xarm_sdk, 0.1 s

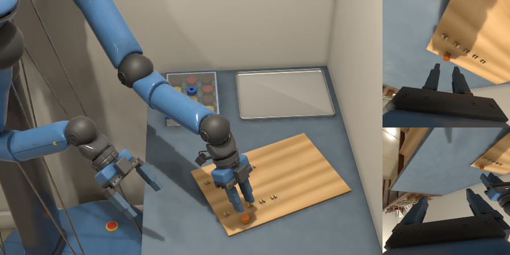R 405 -290 187, 72 -27 -64, 35 94 0, 94. L 630 -161 81, 37 -22 -90, 51 86 0, 32. Base. Camera 798 -1248 1358, -20 71 -68, 97 23 -4
right.set_servo_cartesian([404.7, -289.8, 186.9, 180.0, 49.9, 159.7])
right.set_gripper_position(850)
left.set_servo_cartesian([629.5, -161.1, 80.8, 179.9, 25.6, 149.0])
left.set_gripper_position(288)
base.move(0.0, 0.0, 0.0)

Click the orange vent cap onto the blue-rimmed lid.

right.set_servo_cartesian([404.7, -289.4, 187.0, 180.0, 49.9, 159.7])
left.set_servo_cartesian([634.2, -168.0, 61.4, 179.9, 25.8, 149.2])
